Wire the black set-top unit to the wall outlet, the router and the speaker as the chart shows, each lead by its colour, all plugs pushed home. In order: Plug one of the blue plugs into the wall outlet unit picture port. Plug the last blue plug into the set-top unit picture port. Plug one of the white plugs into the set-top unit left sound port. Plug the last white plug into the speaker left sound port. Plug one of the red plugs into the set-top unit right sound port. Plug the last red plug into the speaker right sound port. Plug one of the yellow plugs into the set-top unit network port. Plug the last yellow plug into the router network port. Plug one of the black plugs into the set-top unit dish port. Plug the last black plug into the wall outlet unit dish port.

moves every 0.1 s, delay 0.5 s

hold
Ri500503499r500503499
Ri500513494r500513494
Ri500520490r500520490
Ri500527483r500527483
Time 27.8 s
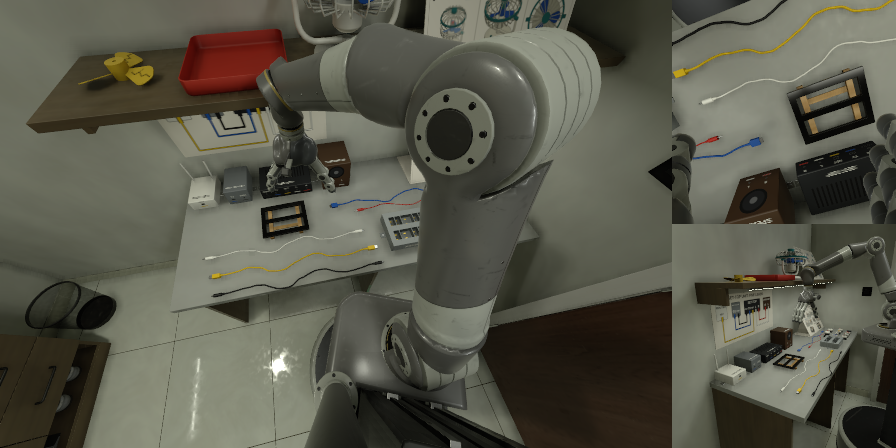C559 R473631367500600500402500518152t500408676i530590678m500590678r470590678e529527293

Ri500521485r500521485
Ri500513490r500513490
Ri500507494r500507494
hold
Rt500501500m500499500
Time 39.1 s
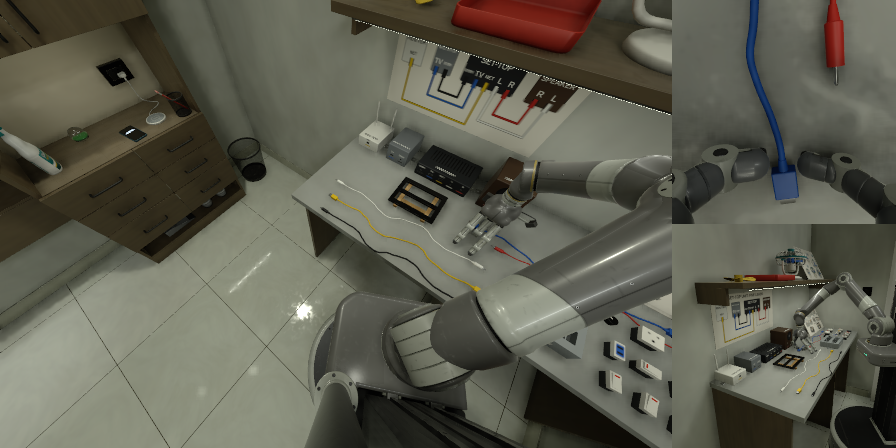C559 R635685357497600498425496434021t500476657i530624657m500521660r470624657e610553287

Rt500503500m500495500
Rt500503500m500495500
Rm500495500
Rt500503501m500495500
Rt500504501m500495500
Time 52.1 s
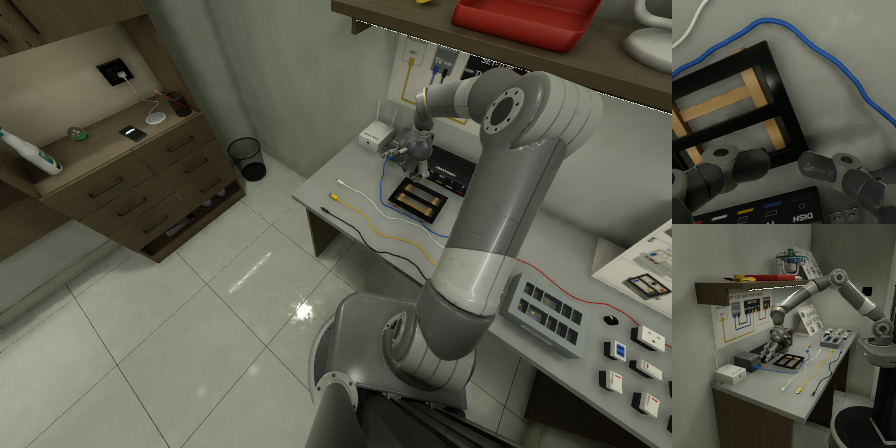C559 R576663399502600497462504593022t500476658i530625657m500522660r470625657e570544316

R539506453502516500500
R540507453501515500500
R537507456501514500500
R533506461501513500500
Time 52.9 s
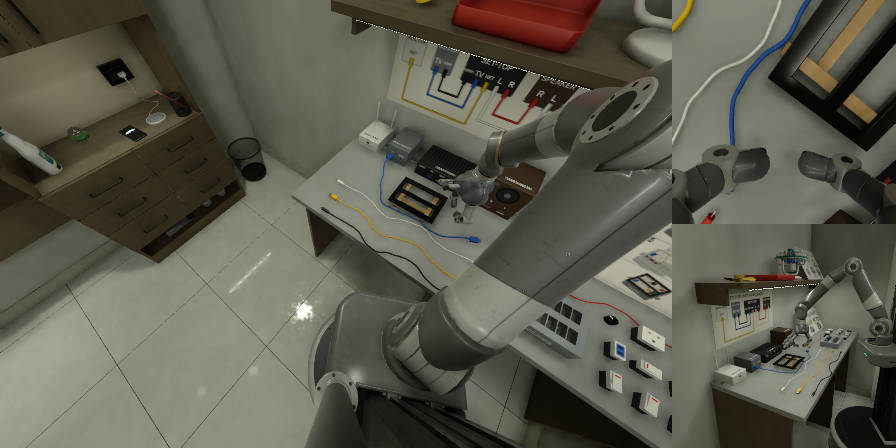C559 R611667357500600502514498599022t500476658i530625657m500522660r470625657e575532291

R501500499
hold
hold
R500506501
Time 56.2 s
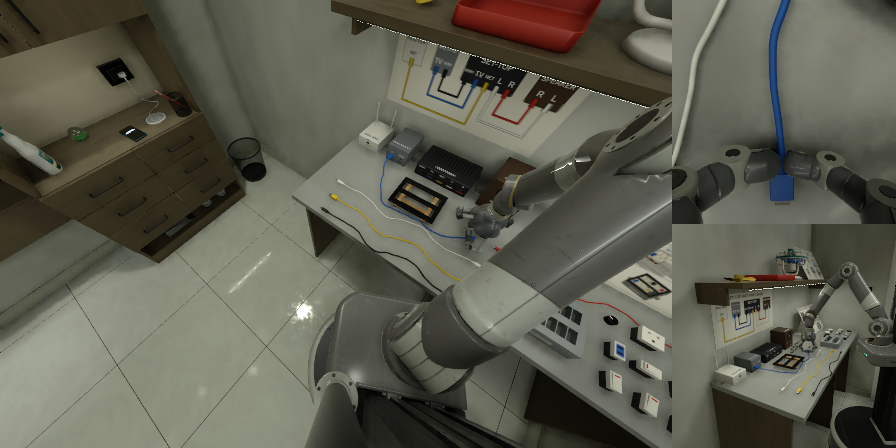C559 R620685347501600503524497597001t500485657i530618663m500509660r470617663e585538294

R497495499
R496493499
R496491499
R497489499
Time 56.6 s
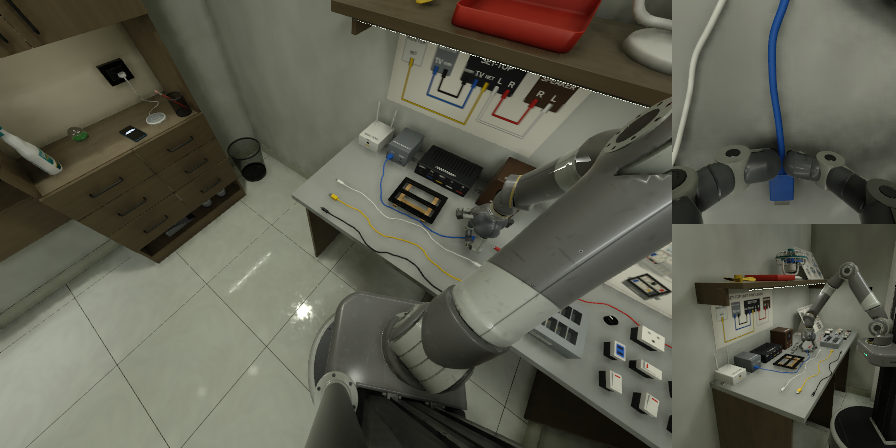C559 R621685347502600504524496597001t500485657i530614666m500509660r470613666e585538294

R496486499i500499500
R494481499i500498501m500495497r500497502
R493477499t500502499i500498501m500496498r500498501
R494478499i500497502
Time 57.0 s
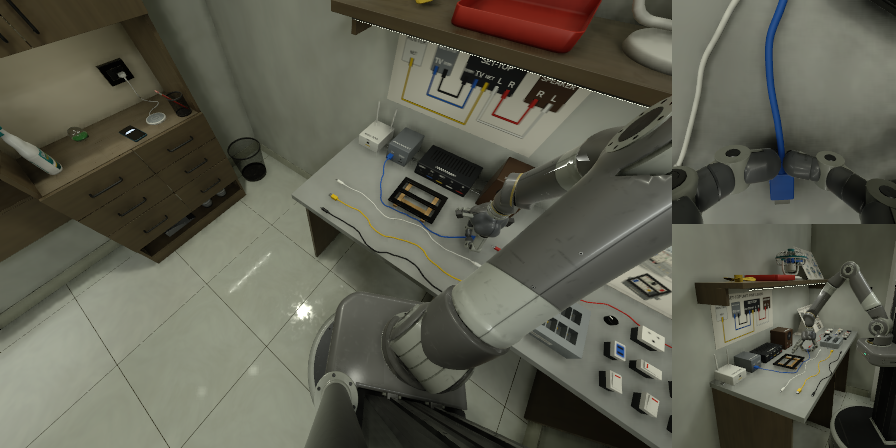C559 R619682346501600503524497597001t500485658i530611668m500509660r470608669e583536292

R495483499m500495498
R497491500m500496498
Rr500501500
hold
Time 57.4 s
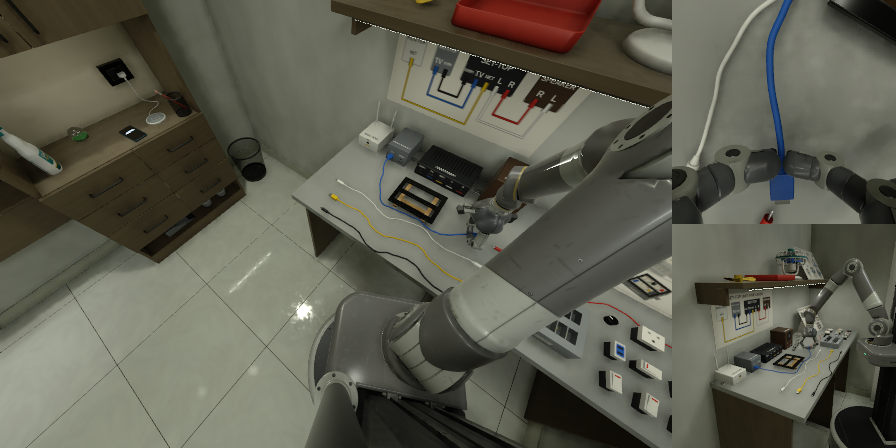C559 R616672346502600503524496597001t500485658i530609669m500509660r470606670e578532288

hold
R494492503499495501500
R489483506499491501500
R484477511499487500500m500495497
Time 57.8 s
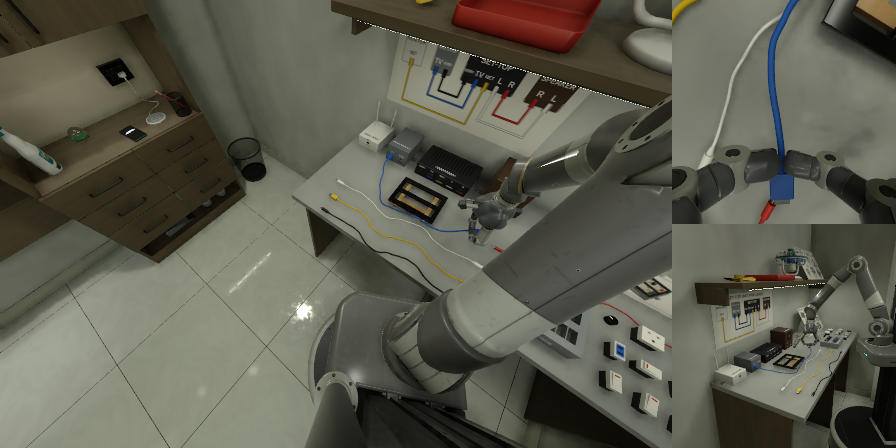C559 R615669346501600503524497597001t500485658i530607670m500509661r470606670e575530286

R479476516498483500500t500503499i500499500m500494497r500498501
R476479522498479501500i500498501r500497501
R474484527499477501500i500498501
R474490532499477500500
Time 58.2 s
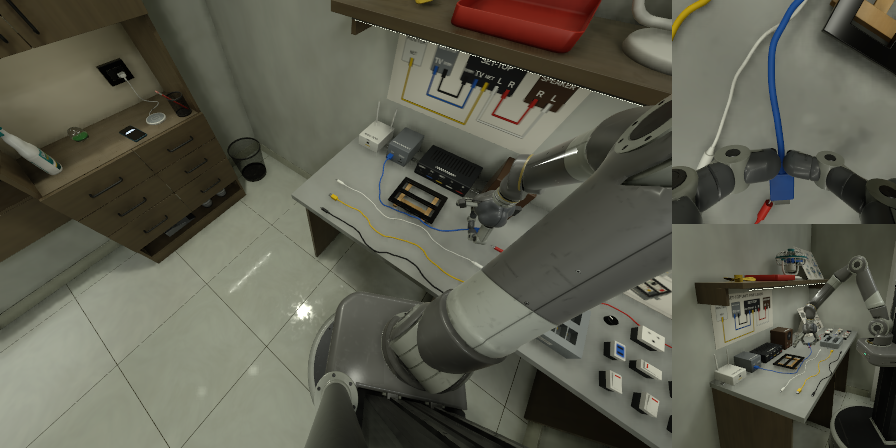C559 R612664348500600502515498599001t500485658i530607671m500509661r470607670e573529285

R474496535500477500500i500501499r500502499
R474499536500477501500i500502499r500503499
R475500536500477501500r500503499
R477503541501477500500i500502499
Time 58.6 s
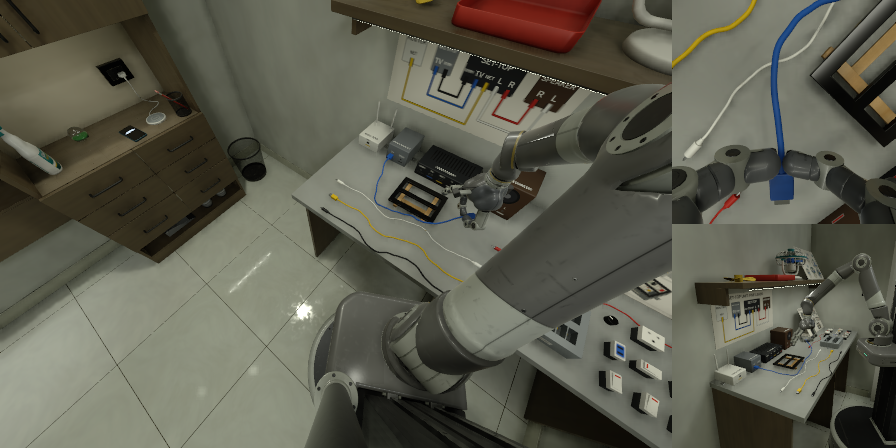C559 R602656356500600500487500599001t500485658i530605671m500509661r470604671e569527285

R480508546503478500500
R489516549504482502500
R496522549504487502500
R502525542504491502500
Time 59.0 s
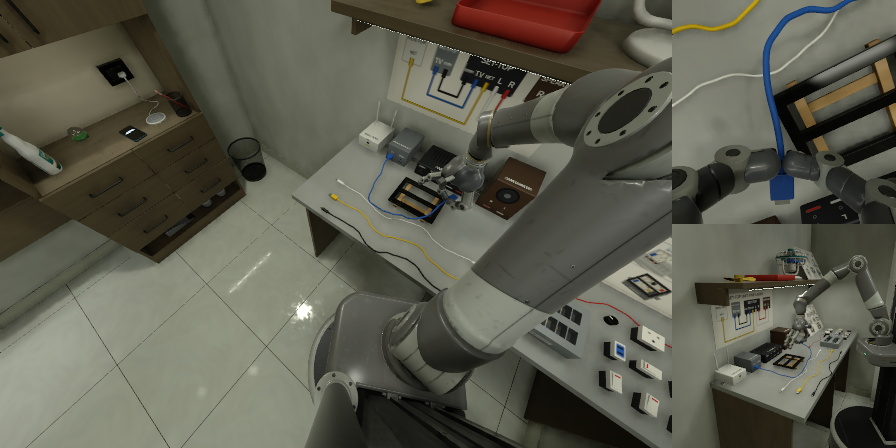C559 R591655372499600499453500588001t500485658i530606670m500509661r470607670e571531293

R504524532503494501500
R506523522503497501500
R506523515
R507522510
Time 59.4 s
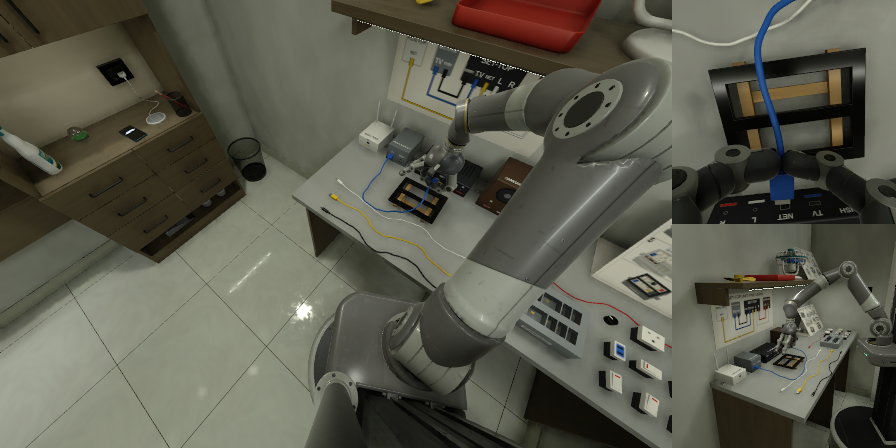C559 R585663396497600503429496570001t500485658i530607670m500509661r470607670e577541307

R506518507501500500500
R504511504
Ri500498501m500495497r500499500
Ri500499501
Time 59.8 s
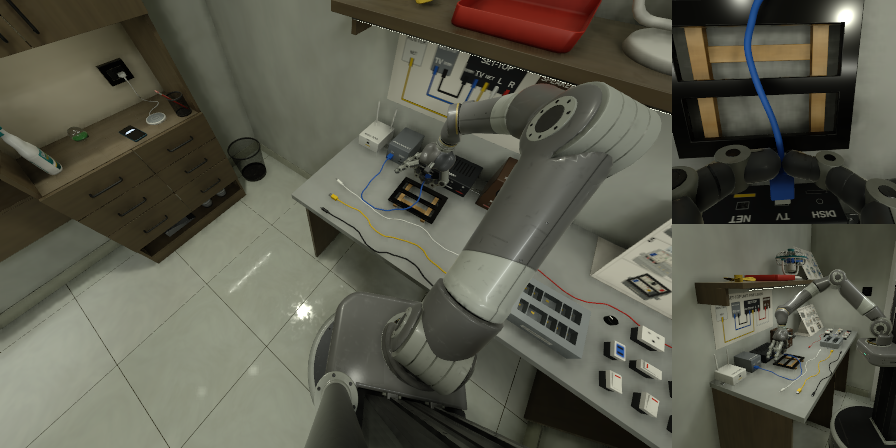C559 R587672404495600505426493566001t500485658i530607670m500509661r470607670e582551317

hold
R500500500500500499500i500501500
R502500502r500501500
R504500505500500498500i500501499
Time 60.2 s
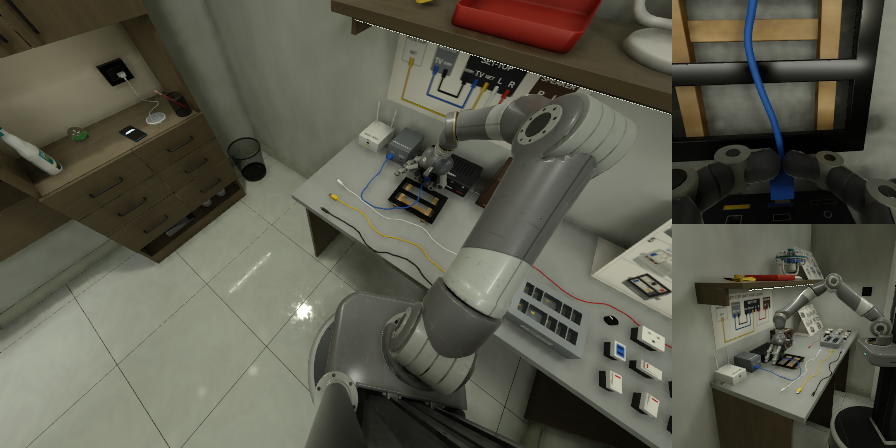C559 R589677407495600505425493566001t500485658i530607670m500509661r470607670e583555320

R505500506i500502498
R504500505499500498500
R503500503i500499500
R502500503
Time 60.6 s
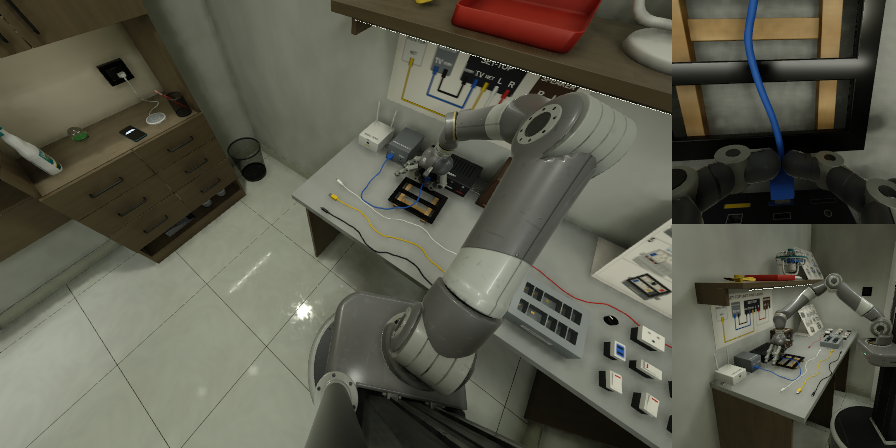C559 R589677407496600506425493566001t500485658i530607670m500509661r470607670e583555320

R502500502
R502500502
R502499503
R502499504
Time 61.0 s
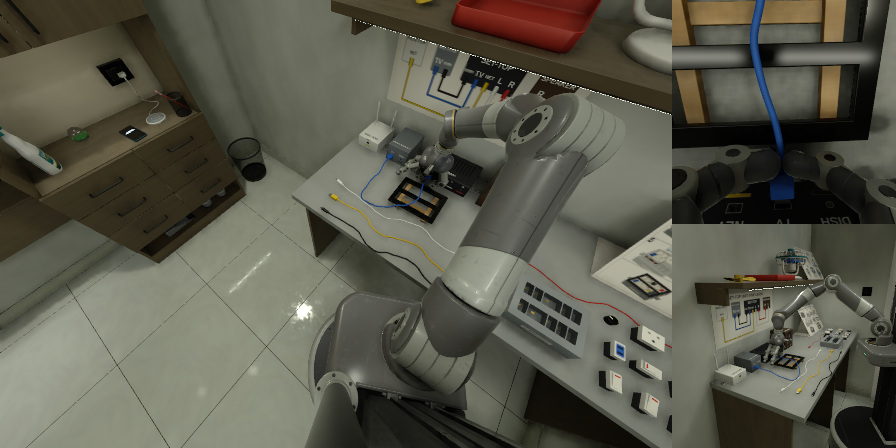C559 R591677409499600505425496566001t500485658i530608669m500509661r470607670e582556322

hold
Ri500499501m500494497r500499500
R501499502i500497502r500498501
Rr500498501
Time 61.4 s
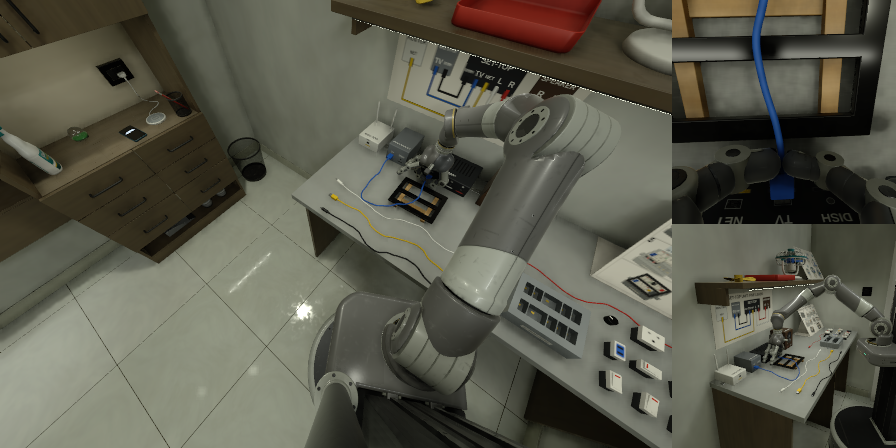C559 R592677410499600504425496566001t500485658i530606670m500509661r470607670e582557323

Ri500499500
R502499503500499500500i500502499r500501500
R503499504500498500500r500502499
R504499504500497500500i500503499
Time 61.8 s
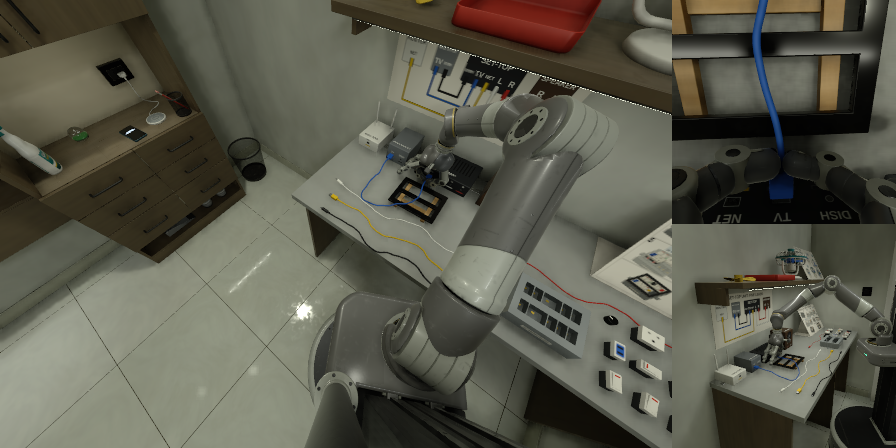C559 R592677411499600505425496566001t500485658i530605671m500509661r470606671e582558323

R505499505500497500500
R505499506500497501500
R505500506500497501500e507507502
R506500507499497500500e506508503
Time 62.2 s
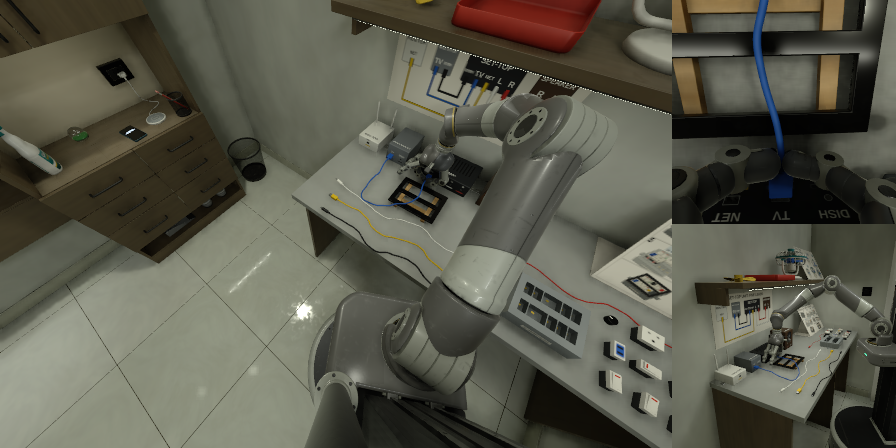C559 R592677411498600504424496565001t500485658i530606670m500509661r470607671e583558324

R507499508499497500500
hold
hold
hold
